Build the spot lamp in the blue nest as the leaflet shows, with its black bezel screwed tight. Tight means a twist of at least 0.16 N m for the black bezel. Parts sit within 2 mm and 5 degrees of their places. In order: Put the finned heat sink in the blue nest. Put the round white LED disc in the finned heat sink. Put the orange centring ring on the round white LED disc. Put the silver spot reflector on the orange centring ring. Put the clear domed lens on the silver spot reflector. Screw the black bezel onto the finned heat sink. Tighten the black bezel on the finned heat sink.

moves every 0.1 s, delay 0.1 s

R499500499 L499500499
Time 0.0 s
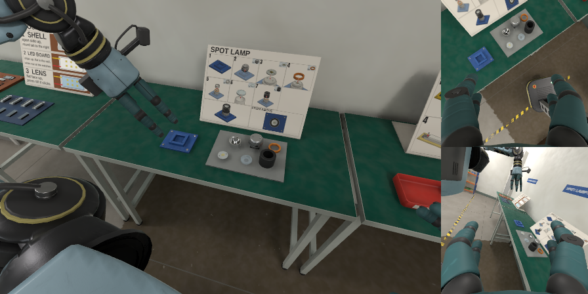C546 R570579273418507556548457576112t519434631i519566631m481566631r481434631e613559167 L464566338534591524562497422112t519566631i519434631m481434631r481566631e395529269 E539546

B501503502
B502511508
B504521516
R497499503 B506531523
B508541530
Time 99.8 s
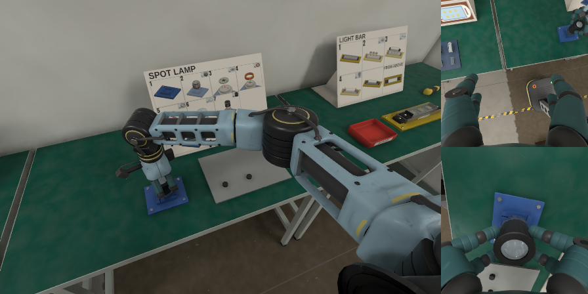C546 R458632335501600500461501592036t519474613i519526613m481527613r481473613e532568320 L387566246495591541598497518112t519566631i519434631m481434631r481566631e416529152 E477546

R502500499501568500500
R502500499501568500500
R502500499500568501500m500492497
R501500499500567501500
R501500499500565500500
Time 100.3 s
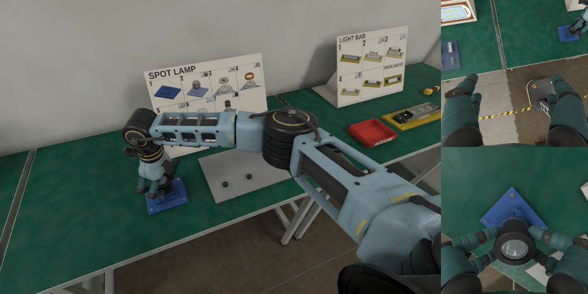C546 R458632336500600500553500585036t519474613i519526613m481527614r481473613e533569320 L387566246495591541598497518112t519566631i519434631m481434631r481566631e416529152 E477546

R501500499500553500500
R501500499500540500500
R501500499500529500500
R501500499500525500500
R501500499500523500500
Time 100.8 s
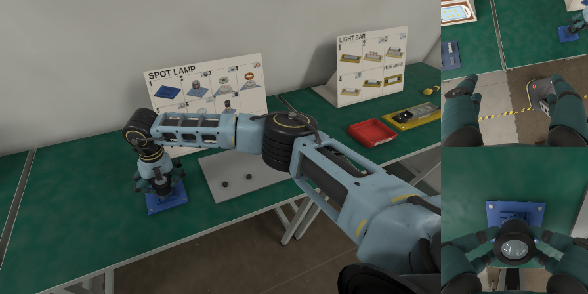C546 R458632336500600500595500533036t519474613i519526613m481528614r481473613e533570320 L387566246495591541598497518112t519566631i519434631m481434631r481566631e416529152 E477546

R501500499500523500500
R501500499500522500500
R501500499500522500500
R501500498500518500500
R501500498500514500500
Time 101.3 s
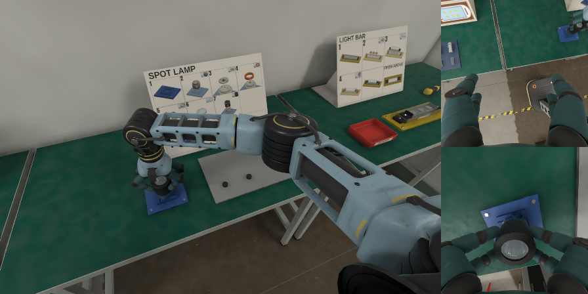C546 R458632336500600500600500503036t519474613i519526613m481528614r481473613e533571319 L387566246495591541598497518112t519566631i519434631m481434631r481566631e416529152 E477546

R501500498500510500500
R501500499500508500500
R501500499500508500500
R501499499500498500500
hold
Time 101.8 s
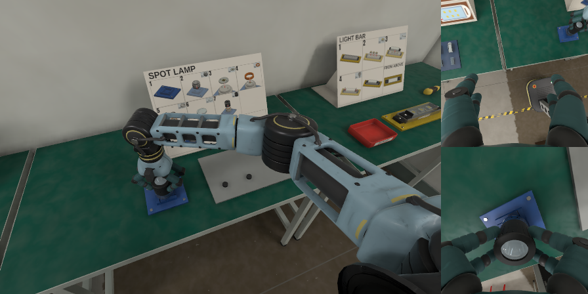C546 R458632336500600500600500493035t519474613i519526613m481528614r481473613e533571319 L387566246495591541598497518112t519566631i519434631m481434631r481566631e416529152 E477546

Ri500496499
hold
Ri500495499
Rt500502499i500497499m500496498r500504498
R501499499t500499500i500500499m500499500r500499500
R501498499t500497503i500503503m500504503r500496503
R501497499t500493506i500507506m500507506r500493506
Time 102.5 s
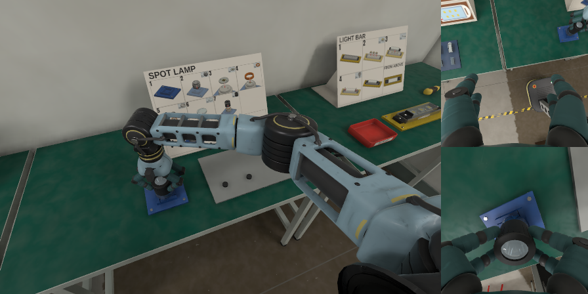C546 R458632336500600500600500497038t519473613i519527613m481529614r481471614e533571319 L387566246495591541598497518112t519566631i519434631m481434631r481566631e416529152 E477546

R501493499r500494506
R501488500m500503503r500497503
R501479500501500501500t500497502i500503502m500502501r500498501
R502471499502500502500t500497501i500503501
R504466498503500504500i500503500m500502500r500498500
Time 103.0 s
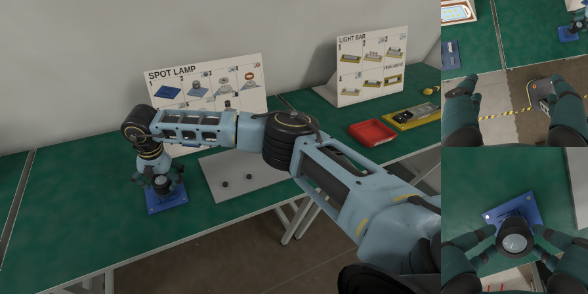C546 R458628336500600500600500497052t519466619i519534619m481535619r481465619e534568320 L387566246495591541598497518112t519566631i519434631m481434631r481566631e416529152 E477546

R506465496505500506500
R509467493506500508500
R513469490507500508500
R517470486507500509500
R521471483508500510500
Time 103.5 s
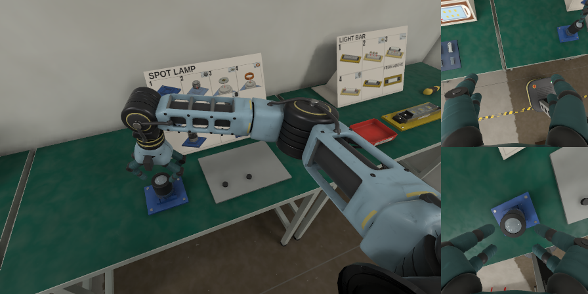C546 R461613333489599509599511497056t519464619i519536619m481536619r481464619e544564324 L387566246495591541598497518112t519566631i519434631m481434631r481566631e416529152 E477546

R524473480508500510500
R526475479508500510500
R524479481507500509500
R519485485505500507500
R513491490503500504500
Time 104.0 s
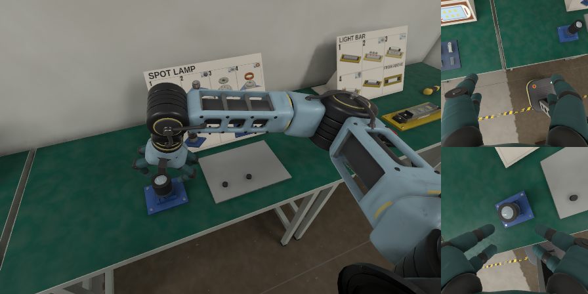C546 R470603326475595520597526499056t519464619i519536619m481536619r481464619e559562325 L387566246495591541598497518112t519566631i519434631m481434631r481566631e416529153 E477546

R507495494
hold
hold
hold
hold
